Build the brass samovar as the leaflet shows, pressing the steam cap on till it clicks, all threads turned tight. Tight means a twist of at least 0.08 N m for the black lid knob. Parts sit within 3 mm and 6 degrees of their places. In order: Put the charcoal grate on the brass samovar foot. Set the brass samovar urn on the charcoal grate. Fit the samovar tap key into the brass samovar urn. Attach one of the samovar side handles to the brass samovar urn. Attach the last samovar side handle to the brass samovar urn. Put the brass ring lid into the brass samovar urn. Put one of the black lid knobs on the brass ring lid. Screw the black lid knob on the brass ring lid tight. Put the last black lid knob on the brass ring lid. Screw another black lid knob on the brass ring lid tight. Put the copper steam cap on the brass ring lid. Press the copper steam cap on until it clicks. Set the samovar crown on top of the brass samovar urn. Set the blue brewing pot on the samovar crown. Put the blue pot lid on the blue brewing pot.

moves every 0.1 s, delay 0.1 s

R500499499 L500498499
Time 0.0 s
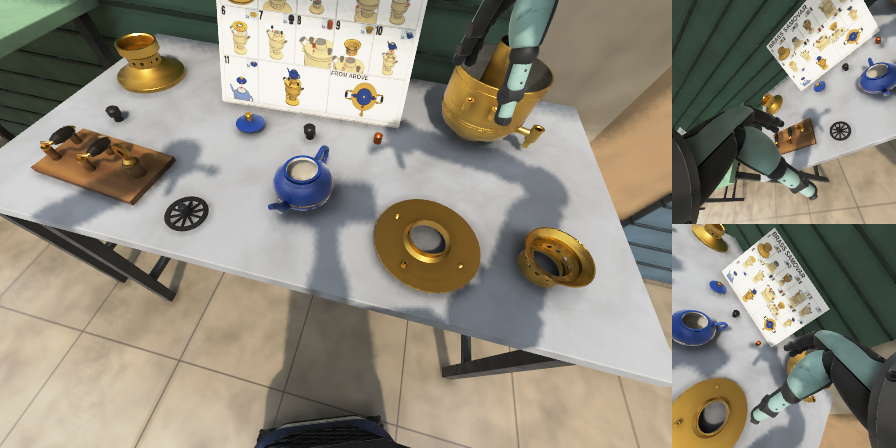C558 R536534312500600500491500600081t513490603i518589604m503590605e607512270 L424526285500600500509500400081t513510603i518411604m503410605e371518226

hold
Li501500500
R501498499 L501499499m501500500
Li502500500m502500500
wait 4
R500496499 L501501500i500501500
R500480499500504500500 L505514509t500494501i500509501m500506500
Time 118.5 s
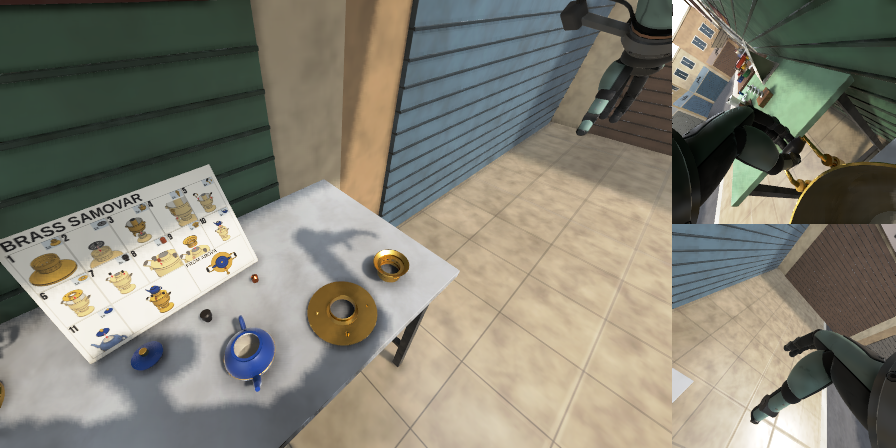C543 R597537349500600501581499558081t513490603i518589604m503590605e612512270 L295600260497600493579507561013t513474604i520448605m505449606e366537224

hold
L501499499
hold
hold
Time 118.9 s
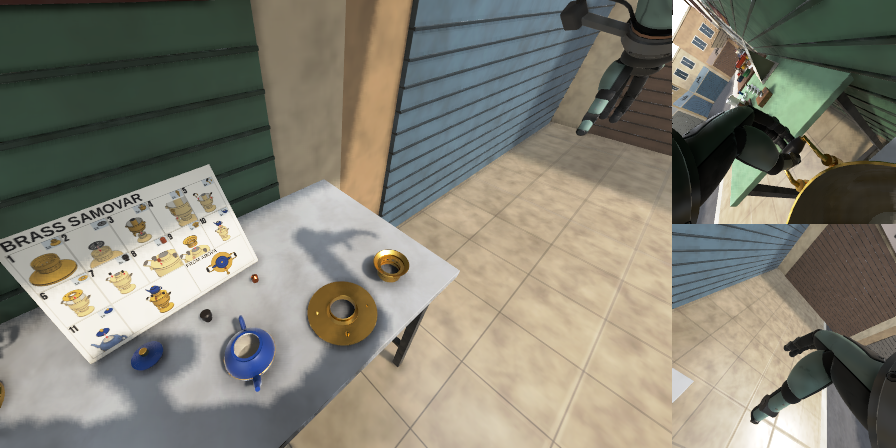C543 R597537349500600501581499558081t513490603i518589604m503590605e612512270 L295601260497600493579507561013t513474604i520448605m505449606e366538224

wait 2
L501500499
L501502499
L501501499
hold
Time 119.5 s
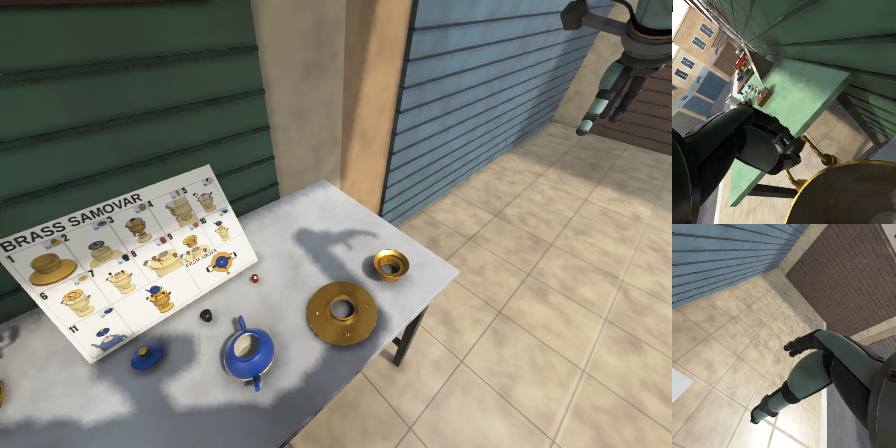C543 R597537349500600501581499558081t513490603i518589604m503590605e612512270 L295602260497600493579507561013t513474604i520448605m505449606e365538225

hold
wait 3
L502497499
Lt500482494m500509496
hold
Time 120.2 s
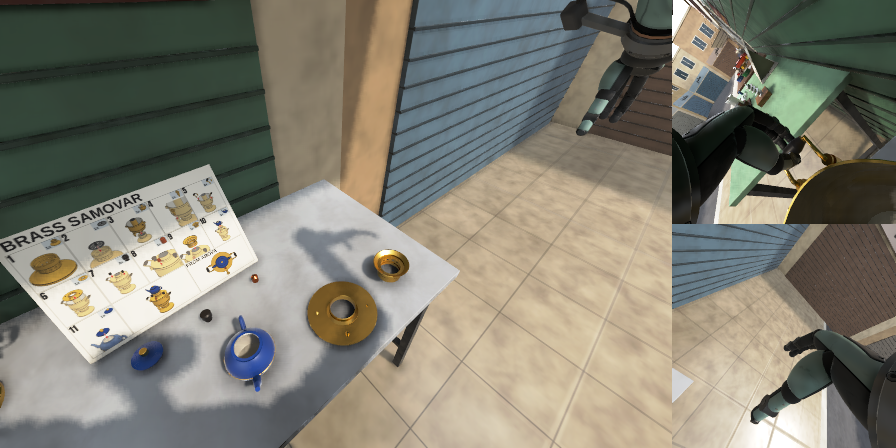C543 R597537349500600501581499558081t513490603i518589604m503590605e612512270 L296602260497600493579507561013t513474604i520448605m505449606e365538225

hold
L501501499
L501503499
L501502499
hold
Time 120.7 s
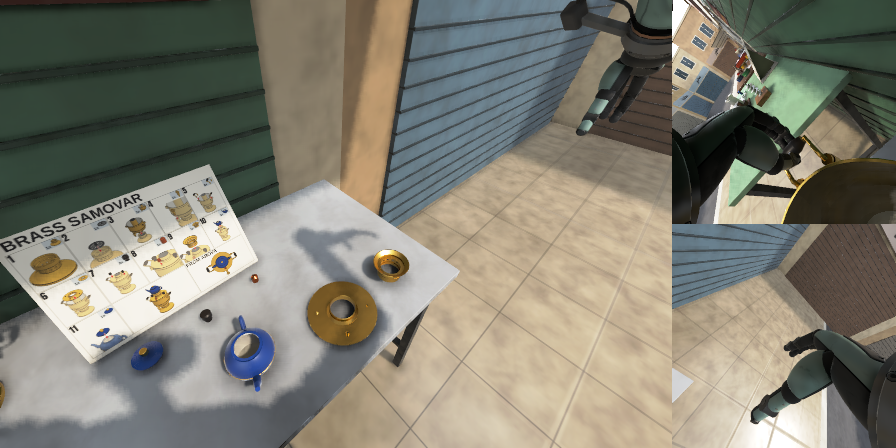C543 R597537349500600501581499558081t513490603i518589604m503590605e612512270 L296603260497600493579507562013t513474604i520448605m506449606e365539225

hold
Lt500487496i499507498m499507497
Lt500495499i500502499m500502499
Lt500501500i500499500m500499500
Lt500501500i500499500m500499500
Lt500502500i500499500m500499500
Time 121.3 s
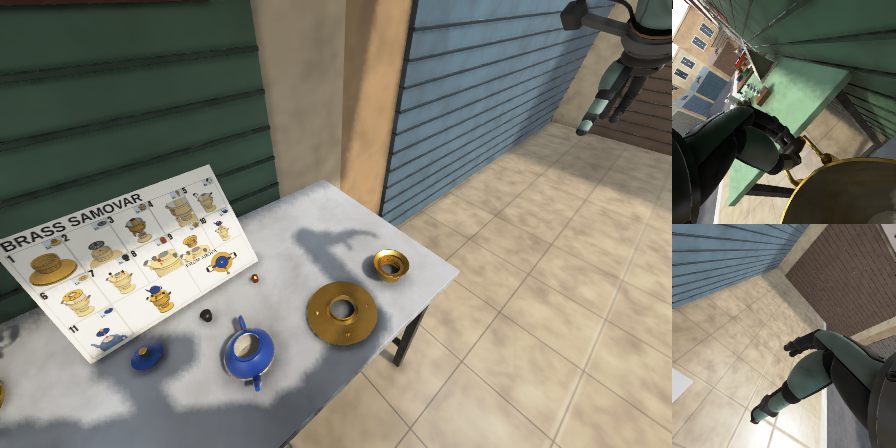C543 R597537349500600501581499558081t513490603i518589604m503590605e612512270 L296603260497600493579507561016t513475604i520447605m506447606e365539225

Lt500502500i500498500m500498500
Lt500506500i500494500m500493500
Lt500506500i500493500m500492499
Lt500504500i500496500m499495499
hold
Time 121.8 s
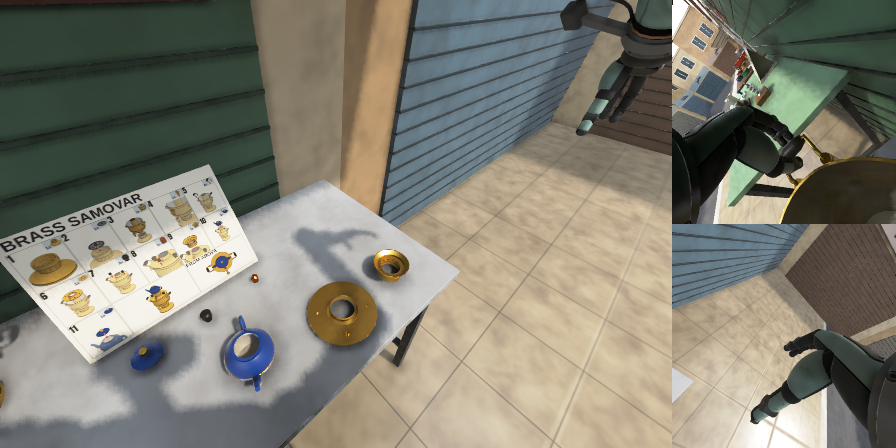C543 R597537349500600501581499558081t513490603i518589604m503590605e612512270 L296603260497600493579507561024t513479605i520442605m506442606e365539225

hold
hold
L501483499t500502500i500497500m500498500
L503467499500502500500t500508500i500492500m500492500
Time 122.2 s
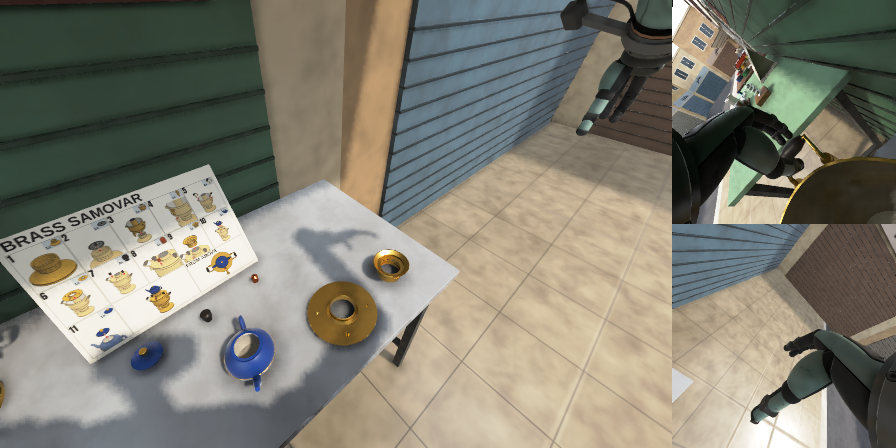C543 R597537349500600501581499558081t513490603i518589604m503590605e612512270 L296602260497600493579507561030t513482604i520440605m505439605e365539225

L509457503500505500500t500513500i500487500m500487500
L518454508501508500500t500517500i500484500m500484500
L529462515501510500500t500518500i500483500m500483500
L539473521500511500500t500515499m500486500
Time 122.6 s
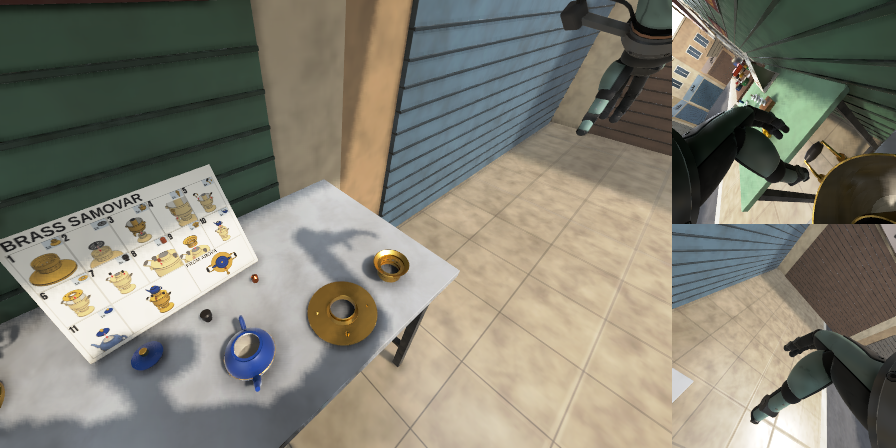C543 R597537348500600501581499558081t513490603i518589604m503590605e612512270 L301585263496600494584507554060t513497605i520424606m505424605e367530220

L545485524500512499500
L547495526501512499500t500503499i500497499
L547501526501513499500
L547504526500514498500
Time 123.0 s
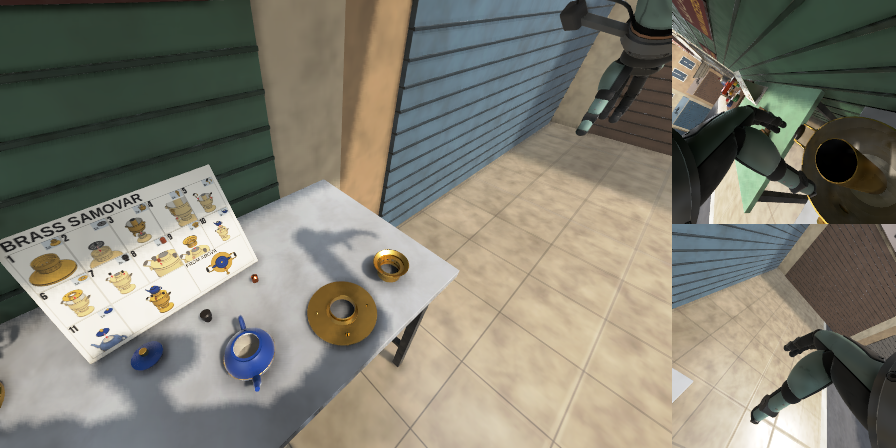C543 R597537349500600501581499558081t513490603i518589604m503590605e612512270 L317580272494600495591507540081t513508604i520415605m505413605e370523215

L548505526500514498500i500499500
L548505526501514499500
L548506526501515499500
L548506526500516498500
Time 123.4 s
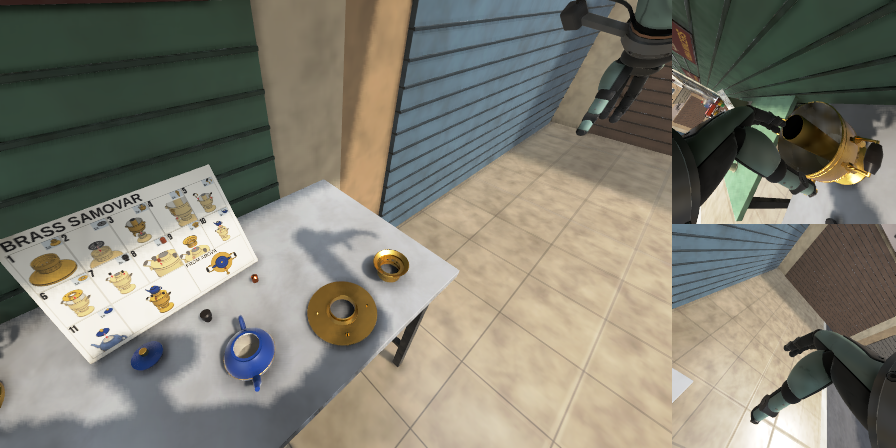C543 R597537349500600501581499558081t513490603i518589604m503590605e612512270 L340582285494600496598507517081t513508604i520413605m505413605e370524216

L548506526500516498500
L547506526501516499500
L547505526501517499500
L547505526500517499500e496519526
